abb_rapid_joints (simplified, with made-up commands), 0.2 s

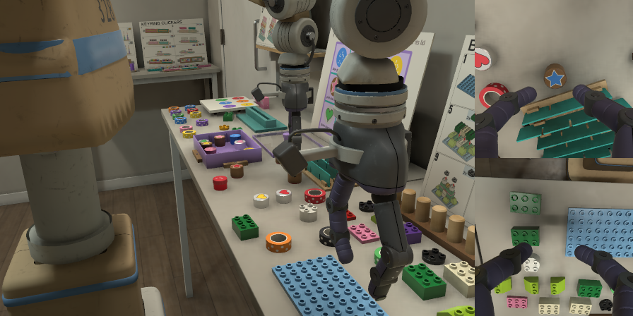R joints 109 51 -124 124 -67 -1 69, 312 -331 117, 0 0 -100, 0 100 0, 43, tips 0 -30 146, 0 29 146. L joints 92 8 -116 72 -66 10 48, 441 150 69, 0 0 -100, 31 95 0, 37, tips 0 28 146, 0 -26 147. Torso joints 589. Base. Camera 111 -656 363, 23 92 -33, 96 -26 -5
T_ROB_R: MoveAbsJ [108.7,51.2,-123.8,123.6,-67.5,-1.2,68.9], v10, fine, tool0;
T_ROB_R: g_MoveTo 42.9;
T_ROB_R: Set_thumb [0.0,-30.4,146.3];
T_ROB_R: Set_index [0.0,29.1,146.3];
T_ROB_L: MoveAbsJ [92.3,7.7,-115.8,71.7,-66.2,9.6,47.6], v10, fine, tool0;
T_ROB_L: g_MoveTo 36.6;
T_ROB_L: Set_thumb [0.0,27.6,146.4];
T_ROB_L: Set_index [0.0,-25.5,146.9];
Set_torso [589.2];
Set_base [0.0,0.0,0.0];

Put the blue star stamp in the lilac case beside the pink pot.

T_ROB_R: g_MoveTo 43.2;
T_ROB_R: Set_thumb [0.0,-29.7,145.5];
T_ROB_R: Set_index [0.0,29.4,146.4];
T_ROB_L: MoveAbsJ [89.6,6.9,-117.1,69.2,-64.1,8.5,45.6], v150, fine, tool0;
T_ROB_L: g_MoveTo 42.3;
T_ROB_L: Set_thumb [0.0,30.0,146.2];
T_ROB_L: Set_index [0.0,-29.1,146.8];
